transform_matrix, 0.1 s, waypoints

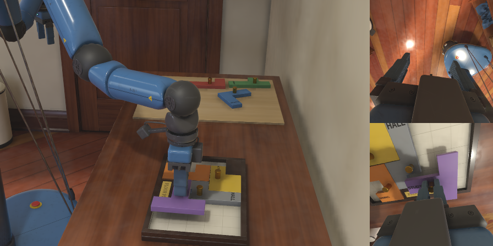R 167 -743 812, 0 1 -100, -67 -74 -1, 15. L 324 486 844, 0 0 -100, 0 -100 0, 94. Base. Camera -372 -1491 1424, 53 73 -44, 81 -58 2
right matrix: 0.742 -0.670 0.001 0.167 -0.670 -0.742 0.008 -0.743 -0.004 -0.006 -1.000 0.812; gripper: 0.015
left matrix: 1.000 0.001 0.001 0.324 0.001 -1.000 0.000 0.486 0.001 0.000 -1.000 0.844; gripper: 0.094
base: 0.000 0.000 0.000

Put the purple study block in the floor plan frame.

right matrix: 0.742 -0.671 0.000 0.167 -0.671 -0.742 0.004 -0.744 -0.002 -0.003 -1.000 0.802; gripper: 0.000
left matrix: 1.000 0.001 0.001 0.325 0.001 -1.000 0.000 0.486 0.001 0.000 -1.000 0.843
